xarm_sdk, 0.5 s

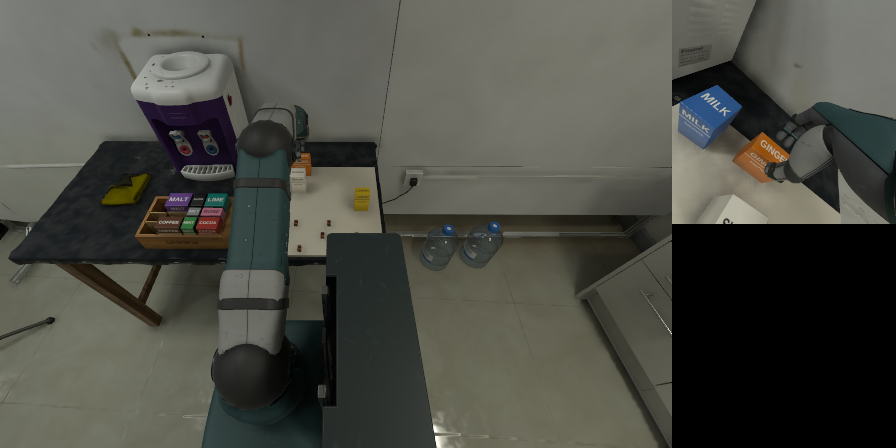R 73 -745 868, 0 0 -100, -1 -100 0, 37, tips 15 21 125, 23 73 126, 6 72 125. Base. Head -90 52. Camera -60 97 1533, 0 -61 -79, -100 0 0
arm.set_servo_cartesian([72.6, -745.5, 867.9, -180.0, -0.1, -0.3])
arm.set_gripper_position(329)
arm.move_thumb(15.2, 20.7, 124.6)
arm.move_index(23.5, 73.4, 125.7)
arm.move_middle(6.5, 72.2, 125.4)
base.move(0.0, 0.0, 0.0)
head.move(-89.9, 52.1)

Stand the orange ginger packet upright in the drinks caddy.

arm.set_servo_cartesian([72.6, -745.4, 857.8, -180.1, -0.1, -0.3])
arm.set_gripper_position(96)
arm.move_thumb(17.7, 50.9, 115.2)
arm.move_index(22.0, 54.1, 121.2)
arm.move_middle(5.5, 55.1, 119.9)
base.move(-0.1, 0.0, 0.0)
head.move(-89.8, 52.1)
